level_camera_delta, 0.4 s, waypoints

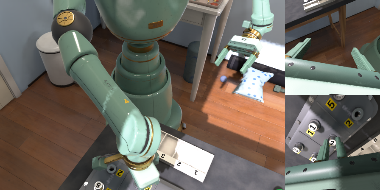R -9 608 259, 0 100 1, -45 -1 89, 19. L 327 615 700, -60 49 -63, -51 37 77, 110. Camera 670, 0 74 67, 100 0 0

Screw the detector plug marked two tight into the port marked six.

R499501499499600501481 L500500500
